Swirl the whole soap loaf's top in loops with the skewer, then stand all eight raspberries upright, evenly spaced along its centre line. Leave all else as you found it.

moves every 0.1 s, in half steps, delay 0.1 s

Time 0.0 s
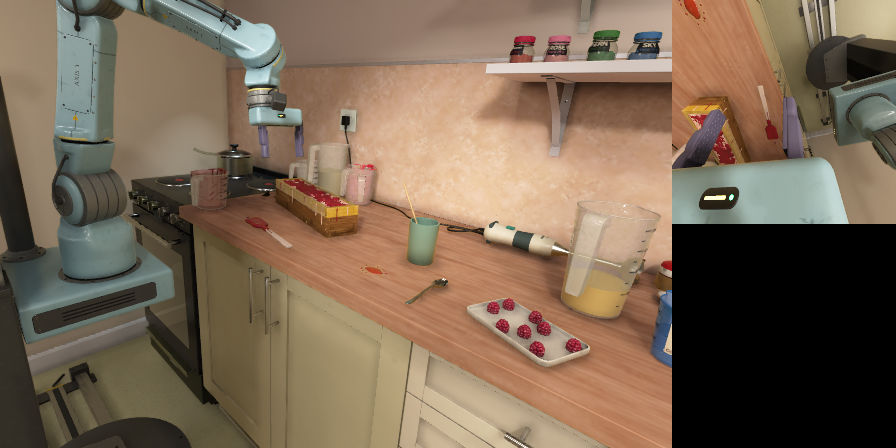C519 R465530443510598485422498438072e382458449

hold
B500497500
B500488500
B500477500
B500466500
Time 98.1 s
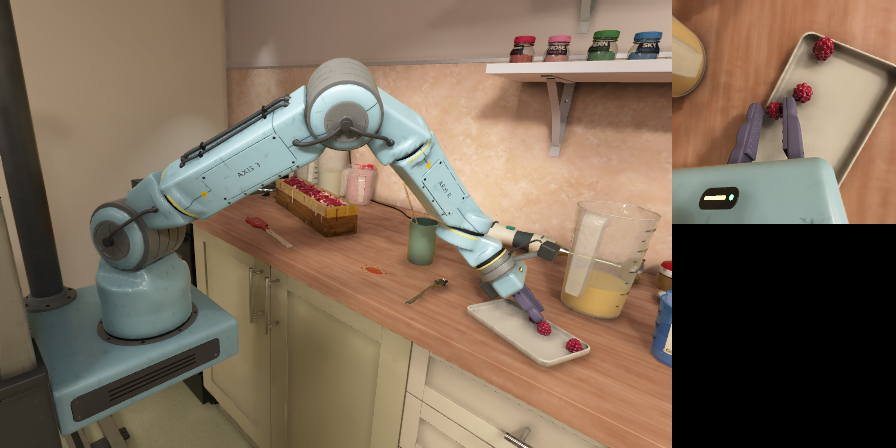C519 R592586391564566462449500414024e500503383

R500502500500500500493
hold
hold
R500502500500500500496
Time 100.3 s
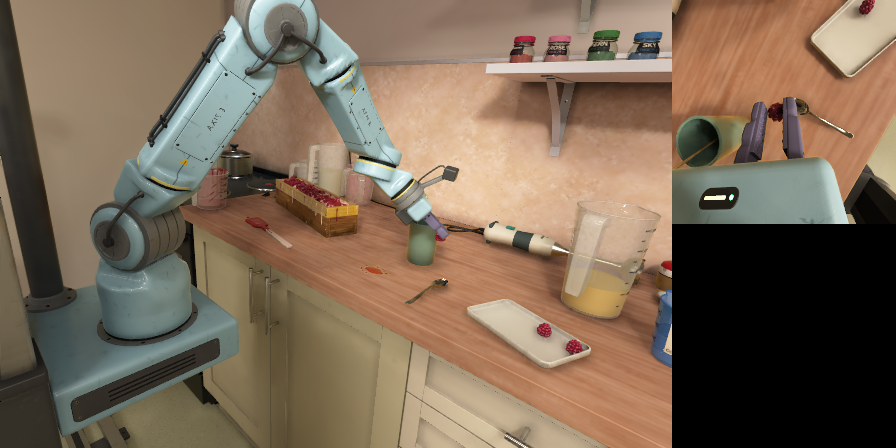C519 R556563432574567490486500401019e476476392

R435486587500478500500e476482524
R438486587500478500500e477484528
R436486588501478501500e479486529
R436488588501478501500e484490529
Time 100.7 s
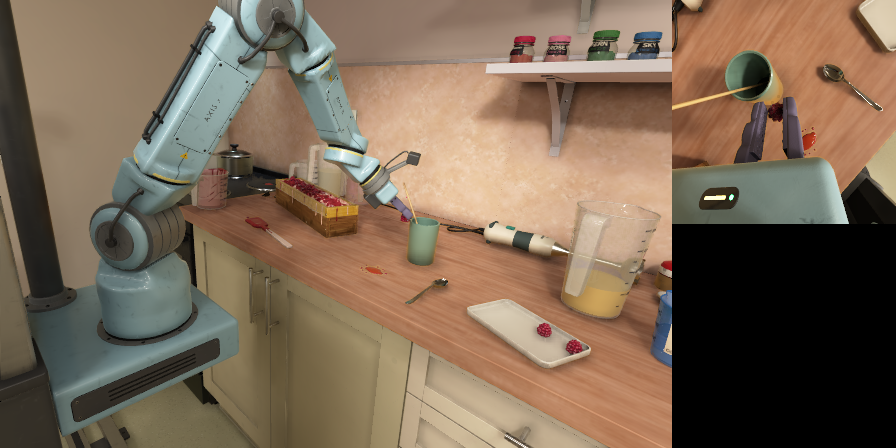C519 R542559451575567502503500400019e470472399

R439492591499478501500e490494532
R441492592500478500500e493498534
R442492593500476500500e496500534
R441494595500476500500e502504537
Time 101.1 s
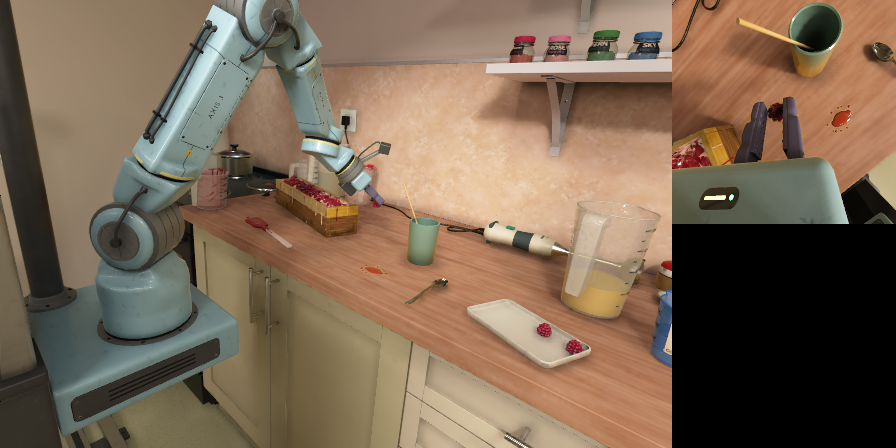C519 R528557471573567515520500402019e467470406

R444498595500478500500e508508539
R444498595500478500500e511510542
R445500596501478501500e513512545
R448500596501478501500e514516547
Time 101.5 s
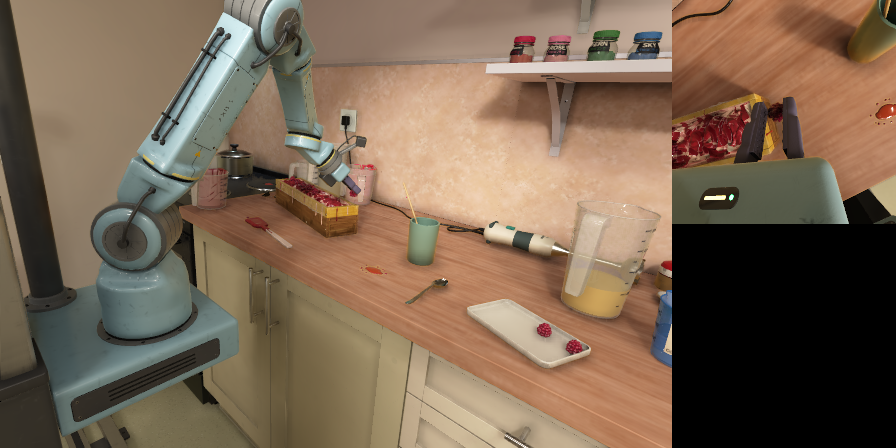C519 R515556493569567527537500407019e468471414

R447502597500478500500e514520550
R446502595500478500500e512522552
R444510595500476500500e514526556
R446518586500478500500e514528556
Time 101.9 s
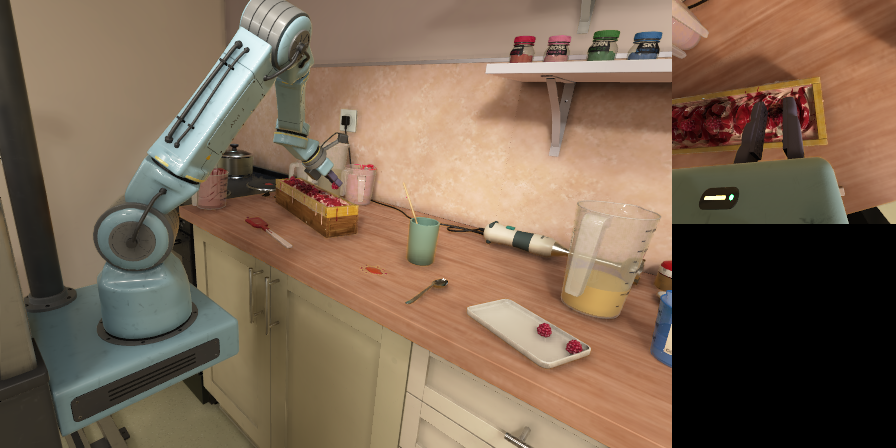C519 R503557514563567538552500415019e471476426

R458520564500482500500
R471518541500488500500
R485510519
hold
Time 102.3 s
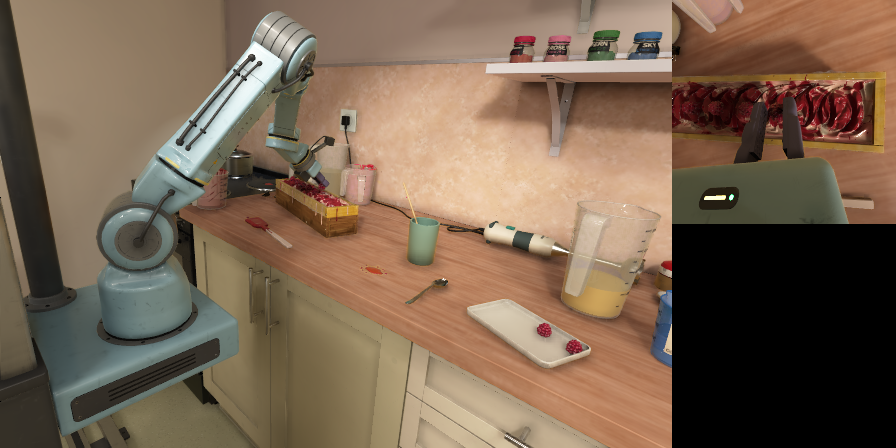C519 R495561527558568545562500421019e473481436

hold
R500500500
hold
R500504500
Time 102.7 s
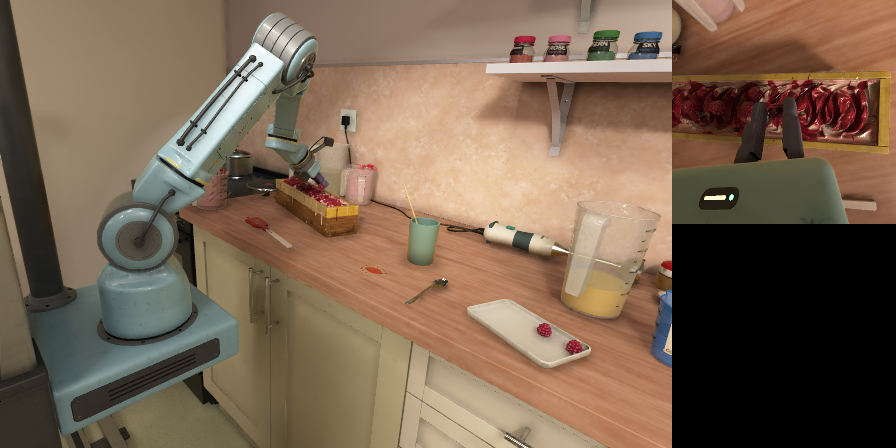C519 R495561527558568545562500421019e474481437

R501512499
R503520500
R501524501
R500522500
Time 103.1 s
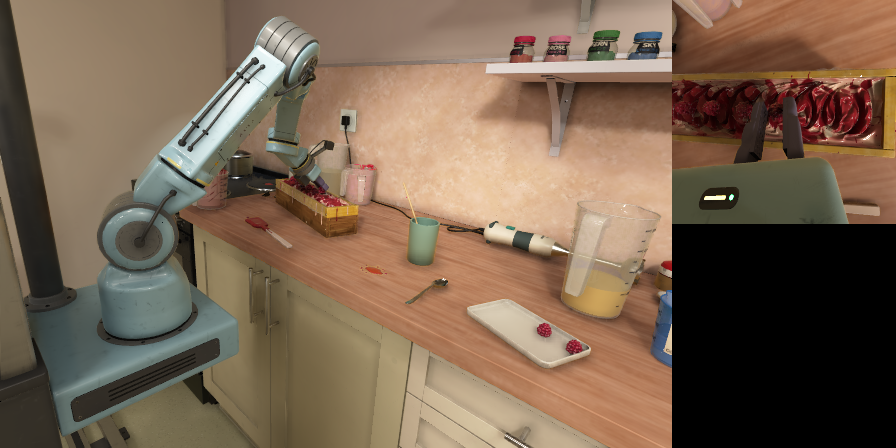C519 R495564527558568545561500421019e474482438

R500516500
R500510500
hold
R501502499501500501510
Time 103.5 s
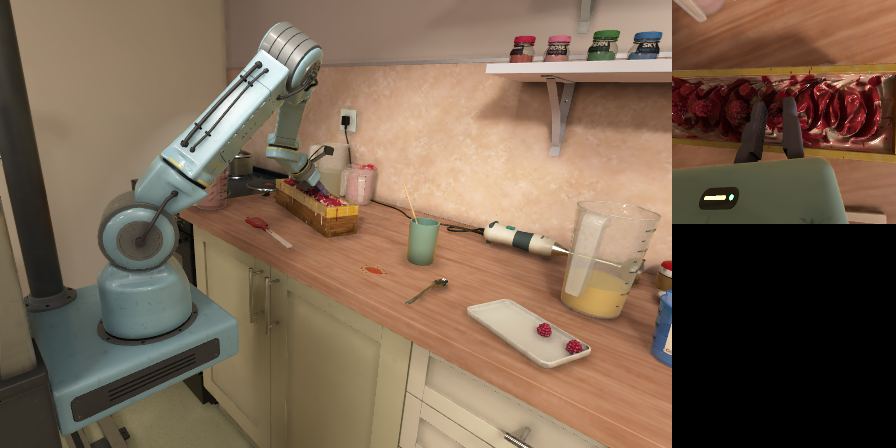C519 R495568527558567545562500421019e476484440

R501500499501500501505
R500500500
hold
hold
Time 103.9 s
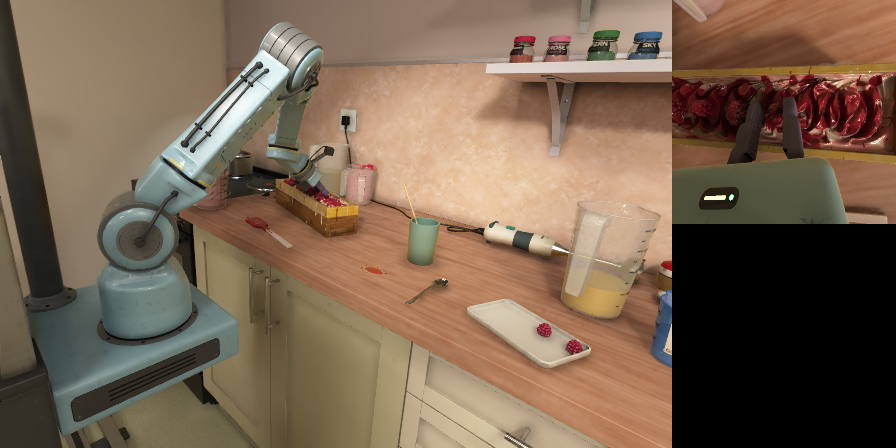C519 R495568527558567546562501421024e476484439

hold
R503482497
R507464490e490480475
R521462459499508499500e489472458
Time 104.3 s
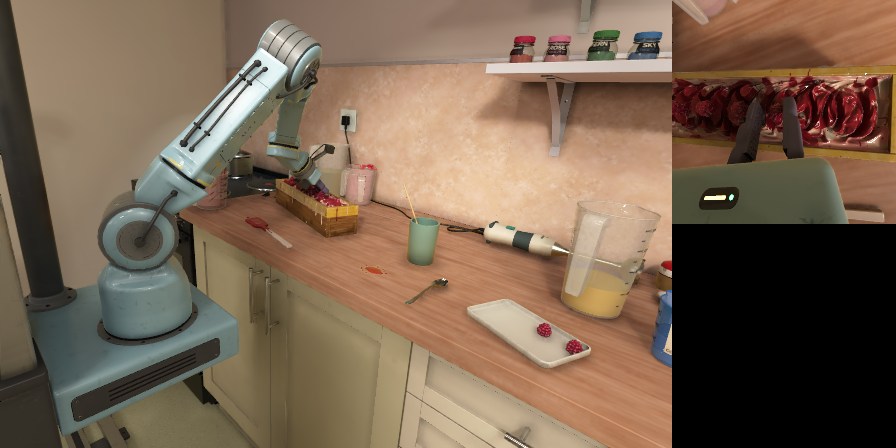C519 R496565527558567546562501421025e475483439

R536472430500516500500e487468445
R545486411500520500500e486470441
R549498404500522500500e489476444
R551504403500522500500e490478448
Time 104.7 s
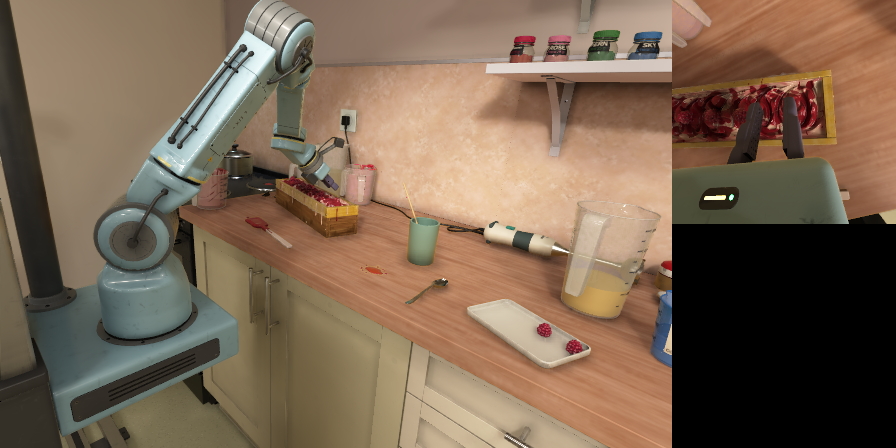C519 R504560511563567538552500414024e473477428

R549504401500522500500e489480450
R549504401499524499500e489484452
R552504401499524499500e489488452
R552504404500522500500e492490455
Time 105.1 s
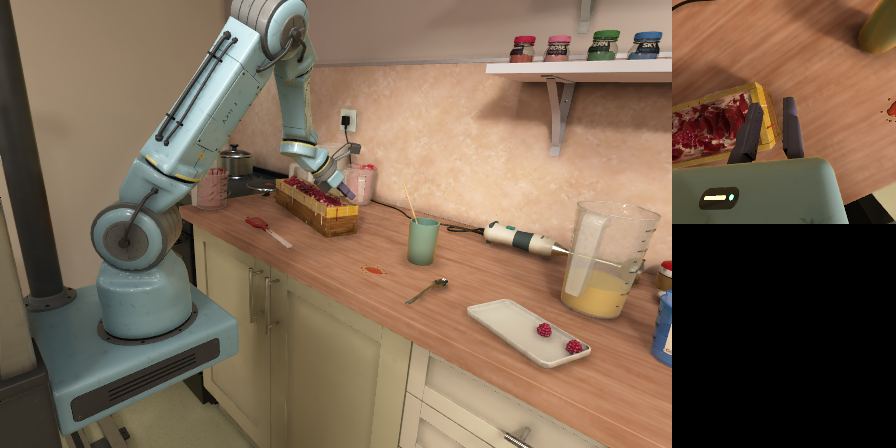C519 R515561489569567527536500407024e471473416

R555506404500522500500e495492458
R555508404500524500500e497494462
R555508407500524500500e501498463
R556508408500522500500e504502463
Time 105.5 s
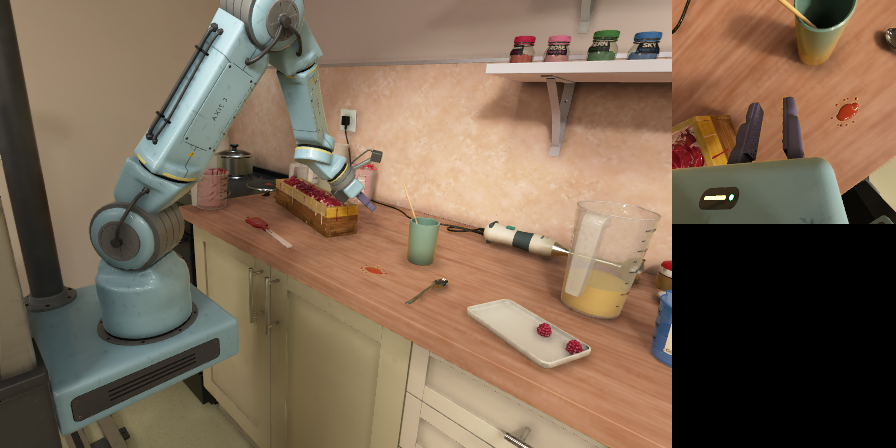C519 R527562467573567514519500402024e469471406

R559510408500522500500e507506466
R561510409500524500500e511508467
R561510409499524499500e515510468
R562512411499522499500e518514468
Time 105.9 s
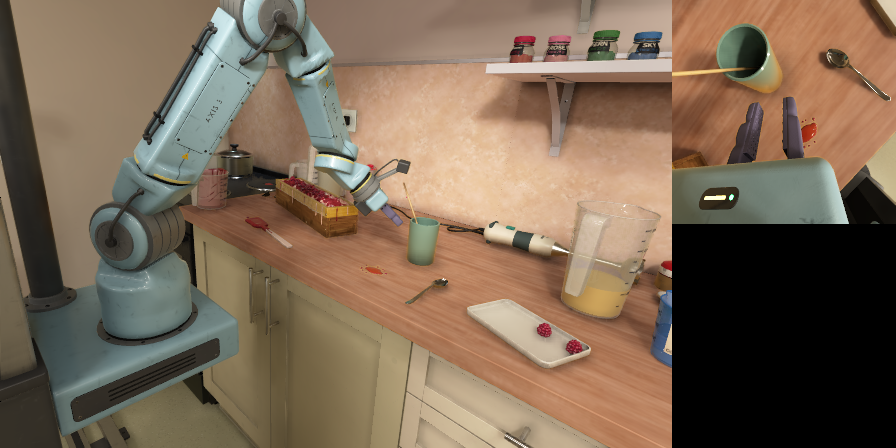C519 R540564447574567502502500400024e471472398

R564512412500522500500e520516469
R564514412500524500500e524518471
R565512413500524500500e526522472
R565514416500522500500e530526473
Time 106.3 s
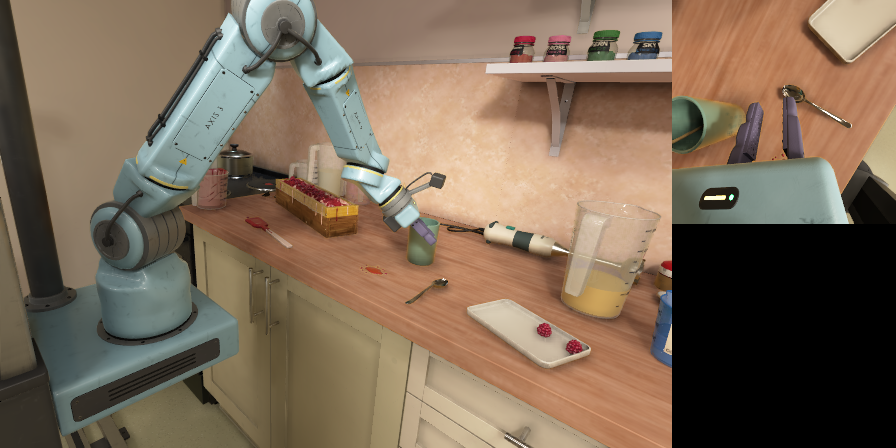C519 R554567427573567488484500401024e475476392

R568516416499522499500e531528474
R568516419499522499500e533532476
R567516420500522500500e533534476
R567516418500522500500e534536477
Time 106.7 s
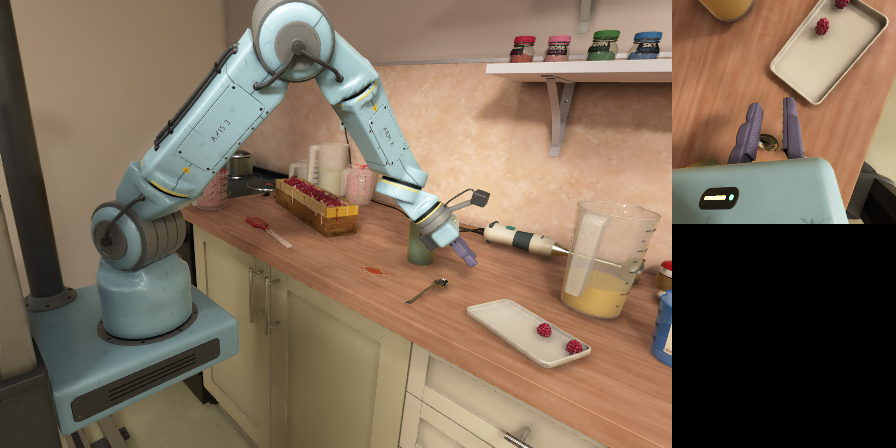C519 R569571408570567476467500406024e482482386

R568518416500524500500e536540478
R565522419501524499500e539546481
R559528424500520497500e537546483
R542528441499516499500e531540487
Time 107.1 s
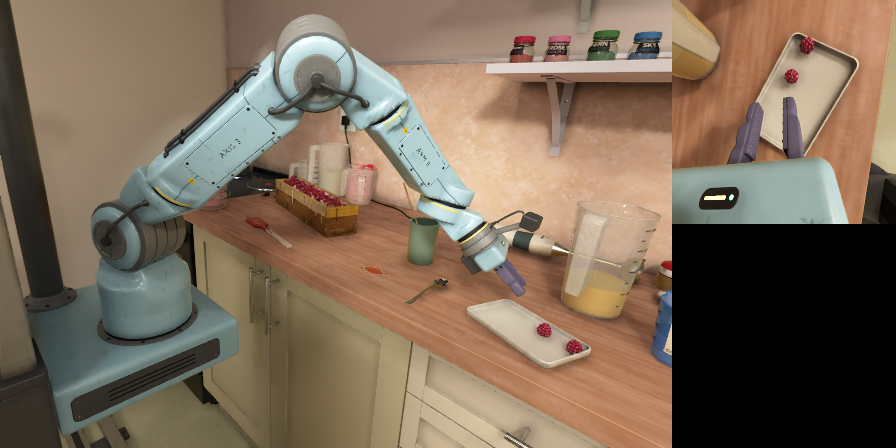C519 R584575390565567464451500413024e490491381

R526522462500510500500
R510510483500504500500
R503502494
hold
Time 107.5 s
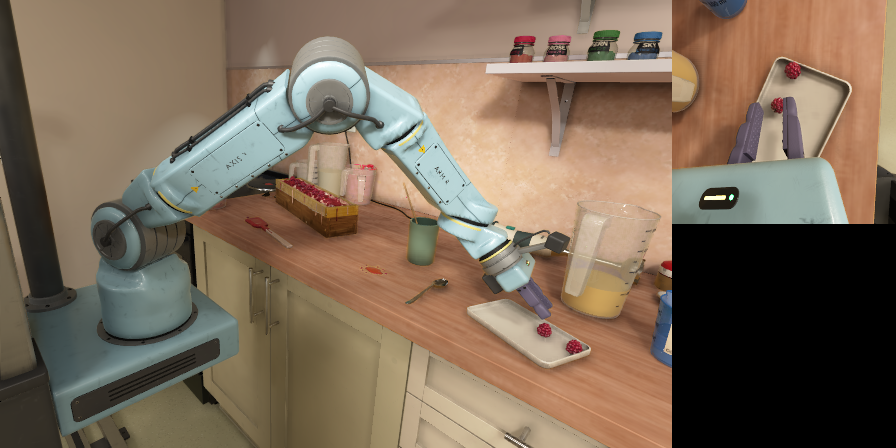C519 R589579382562567459445500416024e495498379

hold
R503510500
R507520498500502500500
R508526497
R508526497
